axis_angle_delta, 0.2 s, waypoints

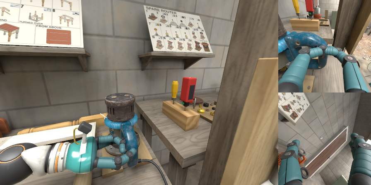R 460 -520 1157, 89 -20 41, -45 -47 76, 126, tips 0 -75 146, 12 74 147, -12 74 147. L 439 38 809, 37 -91 -18, -93 -38 -1, 5, tips 0 16 147, 12 18 116, -12 -29 148. Base. Head 1 16. Camera 198 2 1044, 96 2 -27, 2 -100 0

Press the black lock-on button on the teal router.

right position: 0.1 0.0 0.0; rotation: -0.17 0.98 0.00 0.1; thumb: 0.0 0.0 0.0; index: 0.0 0.0 0.0; middle: 0.0 0.0 0.0
left position: 0.6 0.2 0.0; rotation: 0.12 0.18 0.98 0.8; gripper: 2.9; thumb: 0.0 1.3 -0.1; index: 0.0 -0.7 1.0; middle: 0.0 -1.9 0.0
base: 0.0 0.0 0.0
